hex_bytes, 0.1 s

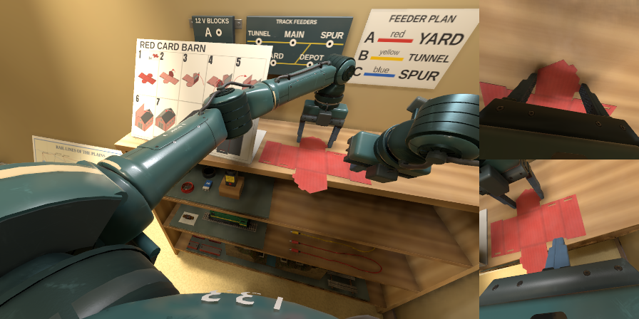R 264 270 304, 12 80 59, 94 9 -32, 0. L 238 319 481, 0 100 1, 95 0 -32, 83. Base. Camera 331, 0 64 77, 100 0 0

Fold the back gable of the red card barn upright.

800800800800800800FEE7FA8047DD8088967F35D1800800800
